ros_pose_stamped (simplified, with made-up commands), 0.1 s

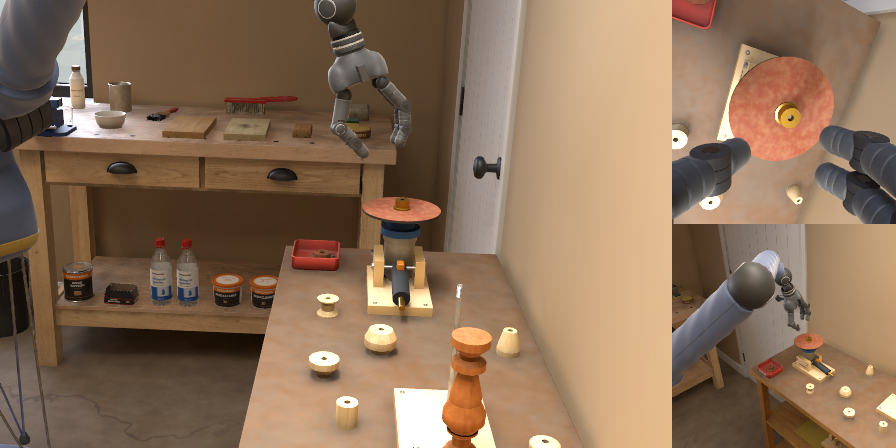R 459 -850 1157, 19 -29 -94, 75 -58 33, 49, tips 0 -36 177, 15 35 178, -15 35 178. Base. Camera -795 -1696 1504, 76 57 -32, 61 -79 4
pose: {position: {x: 0.4593, y: -0.8500, z: 1.1570}, orientation: {x: 0.889, y: 0.423, z: 0.021, w: 0.175}}
gripper: {position: 0.0492}
thumb: {thumb_x: 0.0000, thumb_y: -0.0364, thumb_z: 0.1766}
index: {index_x: 0.0152, index_y: 0.0355, index_z: 0.1776}
middle: {middle_x: -0.0152, middle_y: 0.0352, middle_z: 0.1779}
base: {forward: 0.0000, left: 0.0000, turn_left: 0.000}

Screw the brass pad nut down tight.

pose: {position: {x: 0.4455, y: -0.8272, z: 1.1725}, orientation: {x: 0.840, y: 0.491, z: 0.011, w: 0.232}}
gripper: {position: 0.0491}
thumb: {thumb_x: 0.0000, thumb_y: -0.0371, thumb_z: 0.1764}
index: {index_x: 0.0152, index_y: 0.0354, index_z: 0.1777}
middle: {middle_x: -0.0152, middle_y: 0.0347, middle_z: 0.1780}
